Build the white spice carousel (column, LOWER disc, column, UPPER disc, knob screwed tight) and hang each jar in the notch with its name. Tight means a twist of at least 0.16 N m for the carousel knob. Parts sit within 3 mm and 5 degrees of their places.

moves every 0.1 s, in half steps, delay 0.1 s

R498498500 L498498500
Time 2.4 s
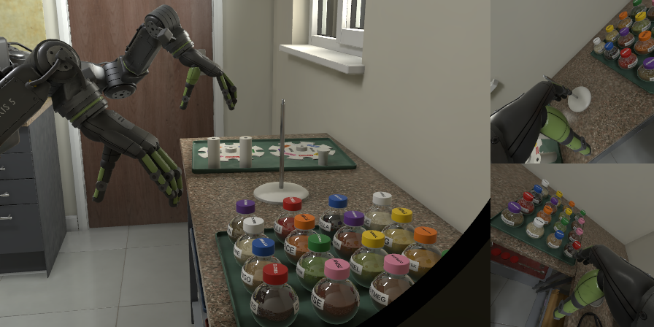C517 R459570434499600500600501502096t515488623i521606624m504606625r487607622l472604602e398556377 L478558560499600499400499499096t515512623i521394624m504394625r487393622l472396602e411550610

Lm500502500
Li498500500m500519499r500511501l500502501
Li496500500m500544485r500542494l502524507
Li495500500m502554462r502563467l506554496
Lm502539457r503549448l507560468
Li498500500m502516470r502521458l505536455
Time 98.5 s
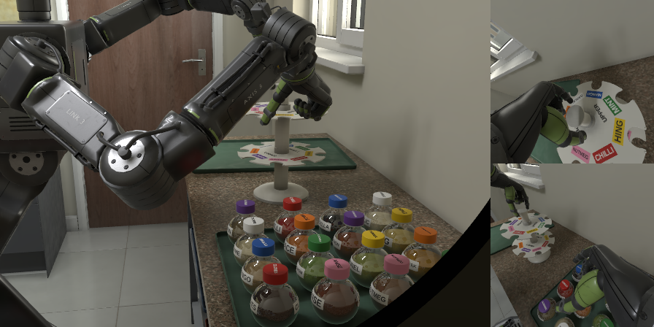C517 R521549484468582547582500557059t515496625i515597625m506544574r490540566l479539559e464555419 L525548577500600499423500436039t515490624i515417626m507457574r490460566l479460559e449493615

L495498505i500512500
L495498505500502500500t500490500i500512500
L496498503500506500500t500502500i500501500
L496498503500516500500t500492498i501510497m500500499r500500499l500500499
L496500503500528500500t501480495i503521494m500500497r500500497l500500497
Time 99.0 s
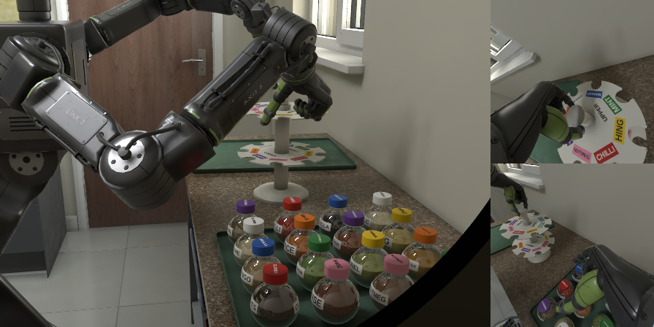C517 R521549484468582547582500557059t515496625i515597625m506544574r490540566l479539559e464555419 L525548577500600500420499440025t516482624i515427626m507457574r490460566l479460559e448494617

L496500501500548500500t501473493i504527492
L498500500500566500500m500500497r500500497l501500498e476520545
L498500500500574498500t501473492i503529491m500500497r500500497l501499498
L496502501500574498500m500500497l501499498
L496502501500562500500m500500497r500500497l500500498
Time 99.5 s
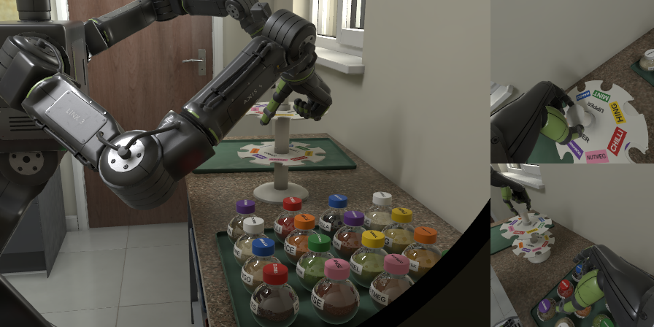C517 R521549484468582547582500557059t515496625i515597625m506544574r490540566l479539559e464555419 L525548577500600500400500495022t516479624i514427625m507457569r490460561l479460555e442500628

L498502502500546500500t501474493m500500497l500500498
L498504502500534500500m500500497r500499497l500500498
L496504503500526500500e499510506
L496506503500522500500m500499498l500499498
L496506503500522500500m500499498r499499499
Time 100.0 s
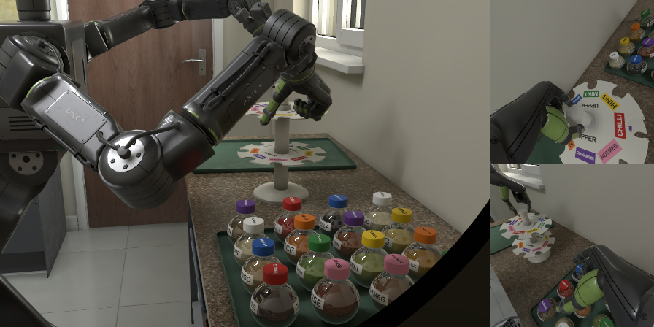C517 R521549484468582547582500557059t515496625i515597625m506544574r490540566l479539559e464555419 L525548577501600500405501530023t516480624i514428625m507456564r490459557l479459551e440504632

L496506503500522502500
L496506503500522502500
L496506503500524502500t500473493m500499499r500499499
L496508503500524500500
L496508503500522500500
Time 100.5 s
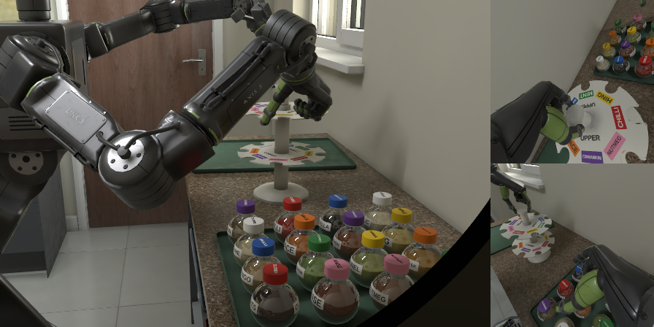C517 R521549484468582547582500557059t515496625i515597625m506544574r490540566l479539559e464555419 L525548577500600499413501549024t516480624i514428625m507455562r490458556l478459551e441507632

L496508503500522502500
L496508503500522502500
L496508503500522502500
L496508501500524502500t498473493
L496508501500524502500
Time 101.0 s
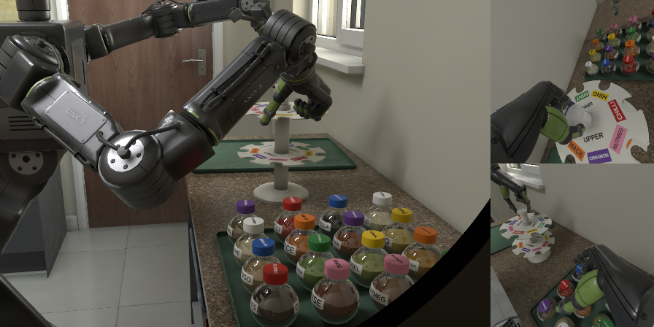C517 R521549484468582547582500557059t515496625i515597625m506544574r490540566l479539559e464555419 L525548577500600499425501566023t518479624i514428625m507455562r490458556l478459551e443511632

L496508501500524502500
L494508501502522502500
L496508501502518500500t496474492
L496508501500512502500e503504495
L494508501500510502500e503500495
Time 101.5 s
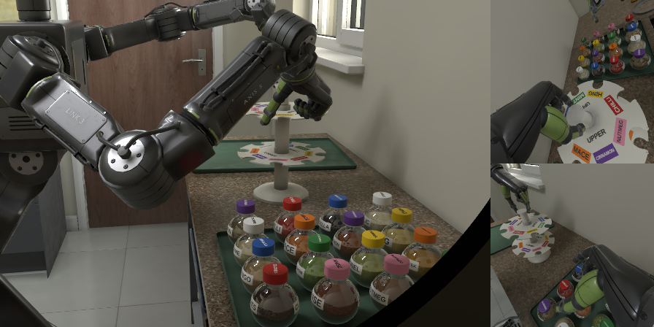C517 R521549484468582547582500557059t515496625i515597625m506544574r490540566l479539559e464555419 L525548577500600499437501577023t518479624i514427625m507455562r490458556l478459551e445512630

L496508501500510502500
L496508501500510502500
L496508501500508502500t494474493i505530490
L496508501500508502500
L494508501500510502500
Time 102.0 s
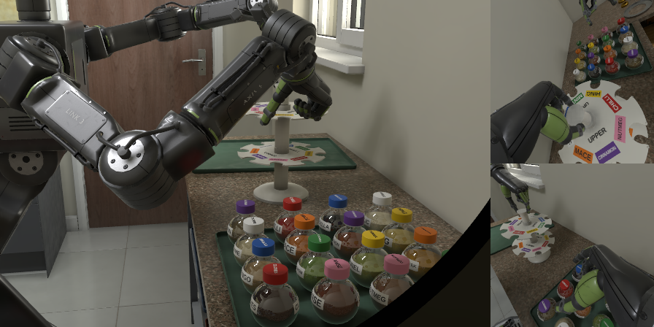C517 R521549484468582547582500557059t515496625i515597625m506544574r490540566l479539559e464555419 L525548577500600499443501582023t518479624i514428625m507455562r490458556l478459551e446513630

L494508501500510502500
L496508501500510502500
L496508501500510502500
L494508501500510502500
L494508501500516502500t493474492
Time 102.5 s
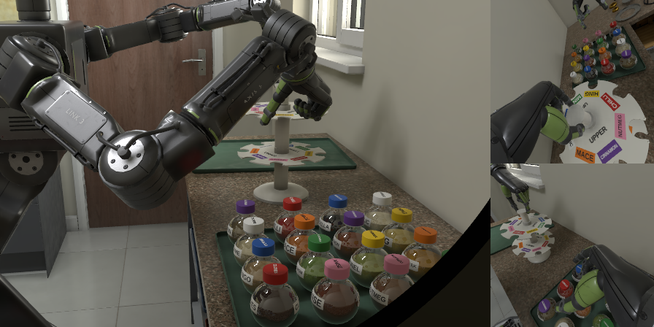C517 R521549484468582547582500557059t515496625i515597625m506544574r490540566l479539559e464555419 L525548577500600499448501586023t518479624i514428625m507455562r490458556l478459551e447514629

L494508501502522502500
L498498500500496500500
hold
hold
L496500501
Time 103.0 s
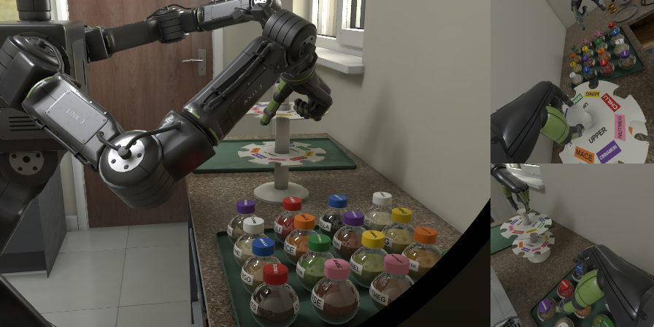C517 R521549485468582547582500557059t515496625i515597625m506544574r490540566l479539559e464555419 L525548577500600499449501586023t516479624i514428625m507455562r490458556l478459551e447514628

hold
R497500496 Lt495481495i504522494
R495508485 L496498501t498495499i501506499
R492520469500502500500 L496494501t500501500i500499500
R491536449 L496480501t500503500i500497500
R487546431500502500500 L495462505t499505500i500496500m500500501r500500501
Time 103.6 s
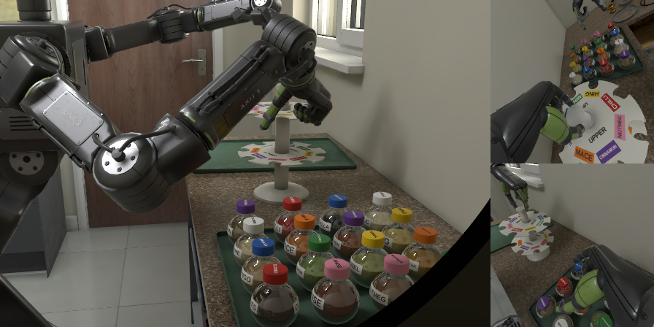C517 R520553479468582547583500556059t515496625i515597625m506544574r490540566l479539559e459557415 L525547577500600499449501586026t516481624i514425625m507455562r490458556l478459551e447513628

R486552421500504500500 L486450523496496503500t499516500i501484500m500501505r500502503l501502503
R483554420500504500500 L474452547495492507500t500514500i501486500m500502507r500502506l500502505
R485554419500504500500 L467470573492490510500t500509500i501492500m500502508r500501504l500501504e471492528
R486554421500504500500 L461490588490486512500m500500506r500500502l500500502e460502538
R486554421 L460502593490486512500m500500504r500500502l500500502e457512540
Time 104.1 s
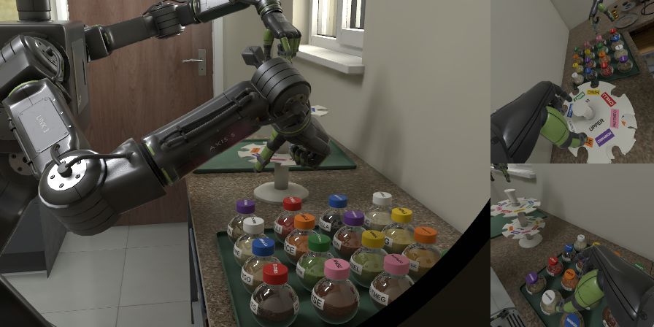C517 R517569455470582549585500553059t515496625i515597625m506544574r490540566l479539559e444559404 L518537591494600493442502582048t516496624i515411626m507457572r490459561l478460555e440511634

R486554421500502500500 L460502591490486512500e462514535
R485556419500504500500 L459502589490486514500r500500502e463510529
R485556419498504502500 L457502589492486514500m500500501r500500502l501500502e462506525
R486552423498504502500 L457500589492486512500r500500502
R486548433 L459500589490486512500r500500502
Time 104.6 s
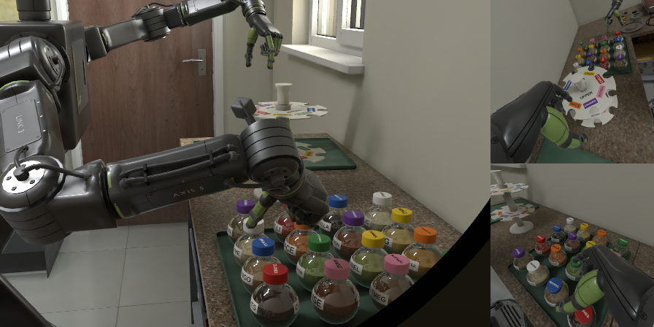C517 R515583435471582550587500550059t515496625i515597625m506544574r490540566l479539559e435560400 L508538613485598484433502574048t515496624i515411626m507457574r490460564l478461558e429514643

R490538457 L461500584490486512500l500500501
R494530481500500500500 L465502576492488512500
R497516494 L474502556496492509500
L482500536497496507500
L491498516
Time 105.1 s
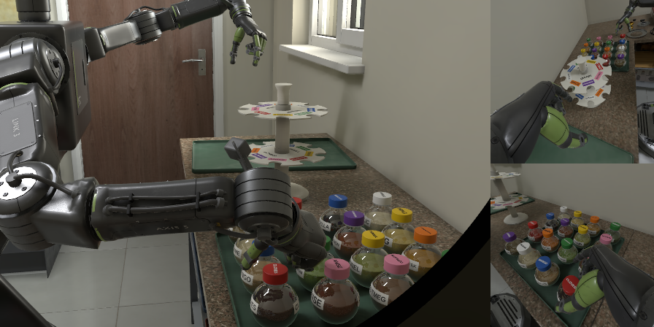C517 R513591427472582550587500549059t515496625i515597625m506544574r490540566l479539559e434561400 L500538632478594474425500566048t515496624i515411626m507457574r490460566l478461559e425516646

hold
L498498498
hold
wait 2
L498498500
L500498500
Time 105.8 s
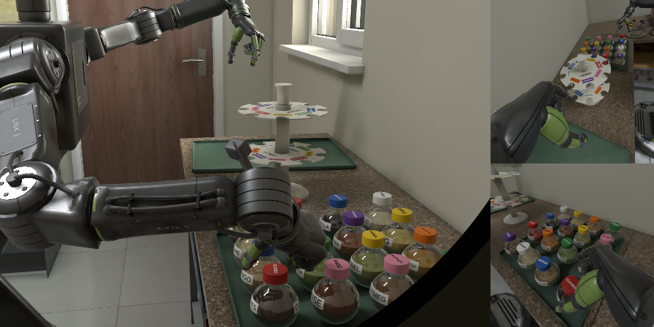C517 R513591427472582550587500549059t515496625i515597625m506544574r490540566l479539559e434561400 L499538633477594474425500566048t515496624i515411626m507457574r490460566l478461559e425516646

hold
hold
R498500500t500501500i500499500
R500512498t500511500i500487500
R501526496t500511500
R501530496t500510500i500488500
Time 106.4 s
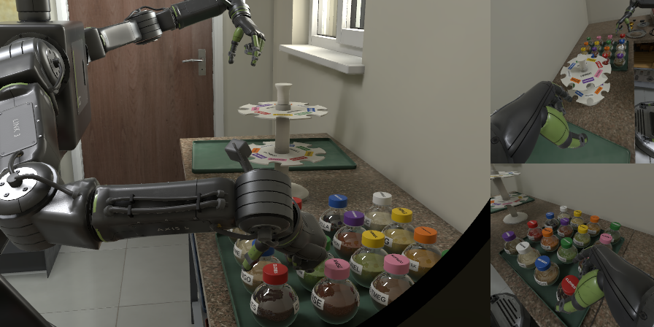C517 R514593427472582550587500549048t515503625i515589625m506544574r490540566l479539559e434562401 L499538633477594474425500566048t515496624i515411626m507457574r490460566l478461559e425515645

R500526498t500510500i500488500
R498516498t500510500i500488500
Rt500509500i500488500
R498498500t500509500i500488500
Rt500509500i500495500
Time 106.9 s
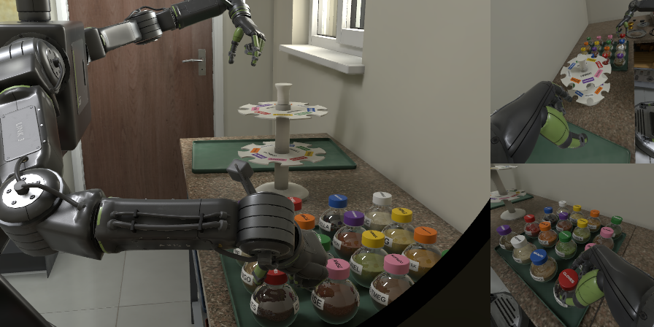C517 R514598426472582550587500549025t515517625i515570626m506544574r490540566l479539559e435564402 L499538633477594474425500566048t515496624i515411626m507457574r490460566l478461559e425515645

Rt500502499i500497499
Rt501509498i501489497m500500498r500501498l500501498
Rt501516496i502481494m500500497r500500497l501500497
Rt502519496i503480494m500500497r500500497l501501497
R498494500t502521495i503479494m500500497r500500497l501501498
R498478500m500500497r500500497l500500498
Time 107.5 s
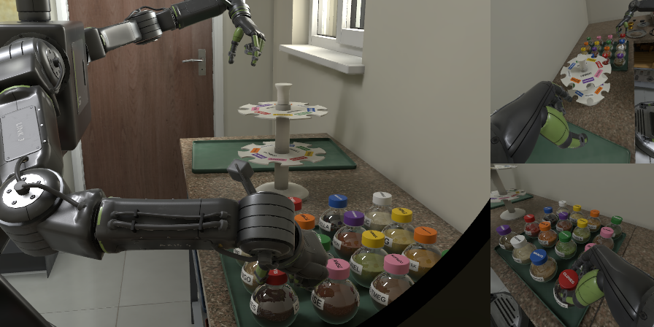C517 R514598426472582550587500549022t515519624i515568625m506544571r490540563l479540556e435564402 L499538633477594474425500566048t515496624i515411626m507457574r490460566l478461559e425515645

R498456500m500500497r500500497l500500498
R499430504m500500497r500500497l500500498
R503412514
R510408533m500500497r500501498l500501498 L496498501
R516416554500498500500
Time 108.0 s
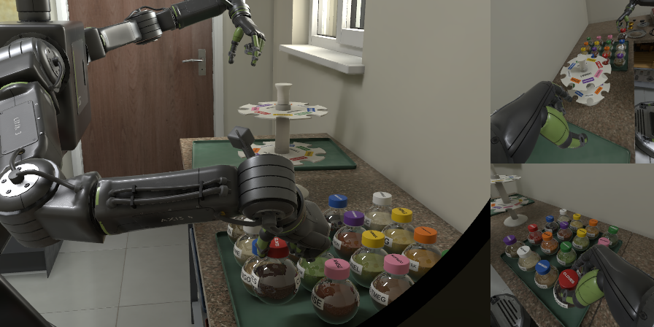C517 R515582428472582550587500549021t515519624i515568625m506544567r490540559l479540553e437558400 L499538633477594474425500566048t515496624i515411626m507457574r490460566l478461559e425515645

R522436575t501520496m500500497r500501498l500501498
R527458591500498498500
R528476599
R528488599m500501499r499501499
R529494601
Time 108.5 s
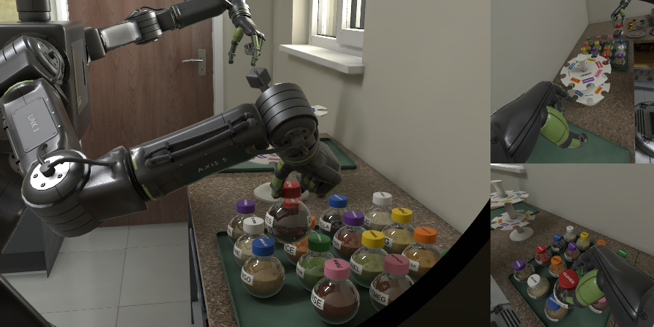C517 R522570451471582549586500551022t515519624i515567625m506544563r490541557l478541551e448560407 L499539633477594474425500566048t515496624i515411626m507457574r490460566l478461559e425515645

R531496600
R531496600500498498500
R528496599
R528496599
R528496599
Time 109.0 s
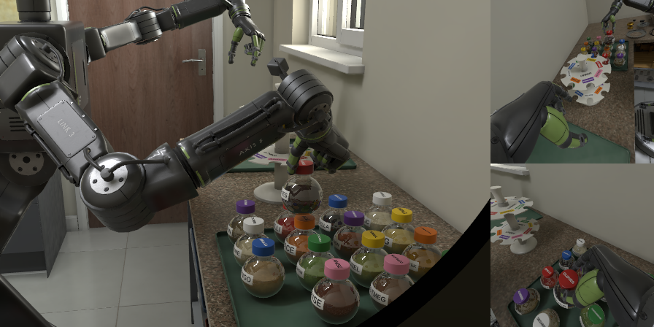C517 R531570481470582549586500552022t515519624i515567625m506545563r490542556l478541551e461563421 L499539633477594474425500566048t515496624i515411626m507457574r490460566l478461559e425515646

R528496599
R528496599
R528496599500498498500
R528496597e541486568
R528496597
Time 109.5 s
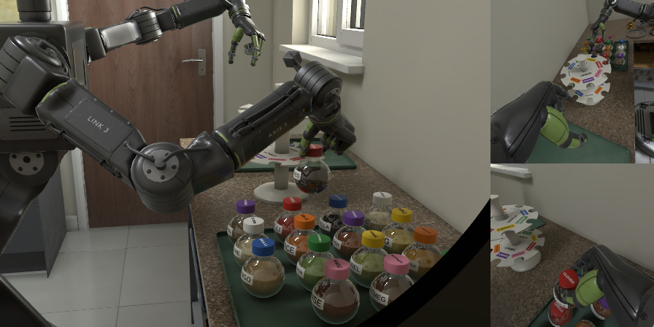C517 R539570506470582548585500553022t515519624i515567625m506545563r490542556l478541551e474562440 L499539633477594474425500566048t515496624i515411626m507457574r490460566l478461559e425515646

R528496597
R528500597
R525506595500500498500
R521520592502498498500
R513536583
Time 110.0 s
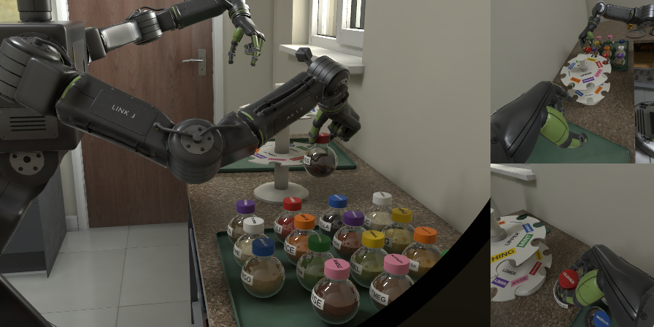C517 R547573536469582548584500553022t515519624i515567625m506545563r490542556l478541551e481557462 L499539634477594474425500566048t515496624i515411626m507457574r490460566l478461559e424515646

R501560561
R488574537
R482558524
R482530522
R488510512
